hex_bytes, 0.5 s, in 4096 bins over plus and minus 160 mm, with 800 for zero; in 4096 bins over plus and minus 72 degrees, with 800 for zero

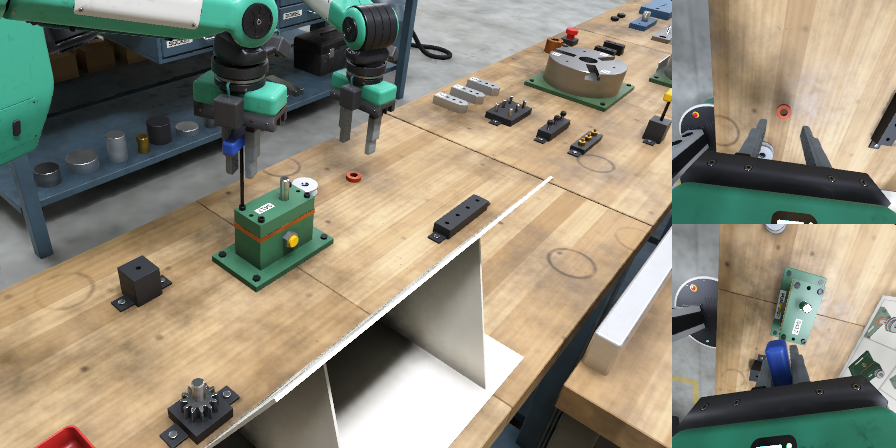R -100 413 700, -1 100 0, 96 0 -29, 17. L 77 498 962, 0 100 0, 75 0 -66, 50. Camera 580, 4 58 81, 100 -7 0

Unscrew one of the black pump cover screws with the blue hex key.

7FD8018588027FF877FFF8008008008008008008BA
